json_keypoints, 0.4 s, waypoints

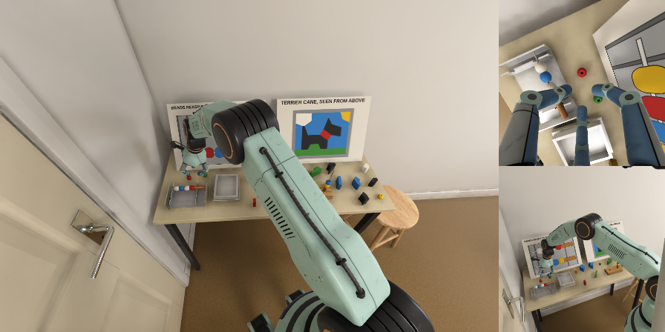R 657 113 834, 18 18 -97, 24 -96 -13, 36, tips 0 -26 146, 23 13 147, -22 13 146. Base. Camera 42 173 1519, 58 -31 -75, -47 -88 0
{"arm": {"points": [634.9, 91.6, 950.2, 650.0, 139.5, 837.7, 663.7, 85.9, 830.5], "thumb": [0.0, -25.9, 146.3], "index": [22.6, 13.1, 146.7], "middle": [-22.0, 13.0, 146.4]}, "base": [0.0, 0.0, 0.000]}

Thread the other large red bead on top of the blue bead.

{"arm": {"points": [654.9, 112.1, 915.0, 670.3, 160.5, 802.8, 684.7, 107.3, 795.6], "thumb": [0.0, -26.6, 146.3], "index": [22.3, 12.8, 146.6], "middle": [-22.3, 13.4, 146.8]}, "base": [-0.2, -0.1, 0.000]}
